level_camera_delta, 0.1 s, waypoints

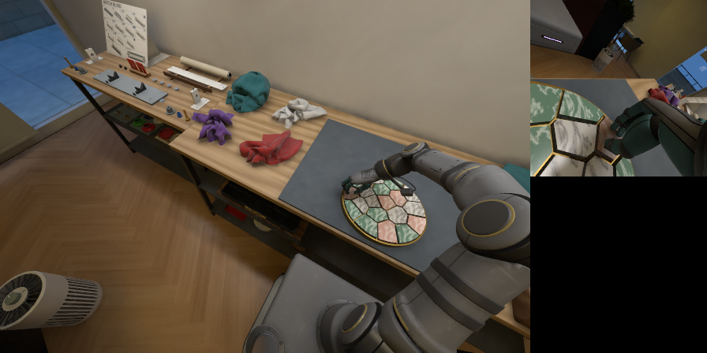R 304 587 344, 0 100 0, -99 0 15, 14, tips 13 26 104, 18 53 106, 3 52 105. Base. Camera 636, 0 82 57, 100 0 0

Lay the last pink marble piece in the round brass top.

R500492500501500499500t500500500i500499500m500501500 B500500500
